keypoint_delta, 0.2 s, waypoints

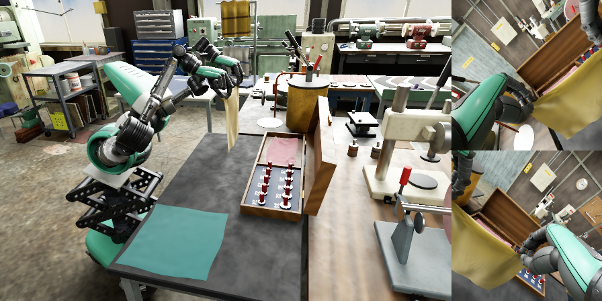R -16 328 1047, 33 94 -9, 93 -34 -13, 0, tips 15 44 122, 23 56 125, 6 55 124, -10 43 56, -22 42 51. L 34 332 1231, 31 95 -9, -88 32 36, 0, tips 17 -44 122, 24 -57 125, 5 -54 123, -10 -43 56, -22 -41 51. Base. Camera 606, -2 47 88, 100 3 0

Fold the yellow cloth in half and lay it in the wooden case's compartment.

R501498499501499500501499500t502510496i498494498m499495498r500500500l500500500 L500498500498500501506497497t500491497i499507498m500504498r500500500l500500500 B500500500
